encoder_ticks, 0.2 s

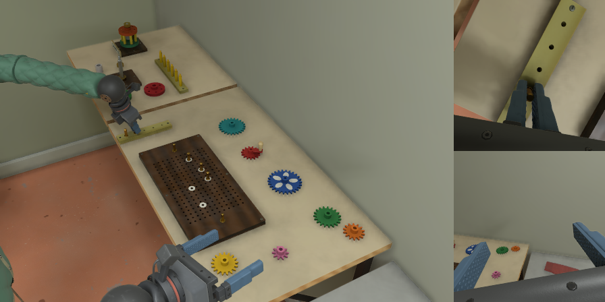R joints 45 60 0 134 -120 65 16, 651 -358 425, 93 37 -7, 37 -89 25, 110. L joints 74 90 -73 128 -106 83 65, 588 537 33, 28 14 -95, 44 -90 0, 9. Torso joints 534. Base. Camera 475 -867 1121, 23 72 -65, 95 -30 1
2558,2735,2043,3568,687,2784,2231,110,2888,3074,1222,3503,842,2988,2783,9,534,0,0,2048

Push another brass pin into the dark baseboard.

2558,2735,2043,3569,687,2784,2231,110,2896,3074,1234,3503,854,3003,2779,0,535,0,0,2048
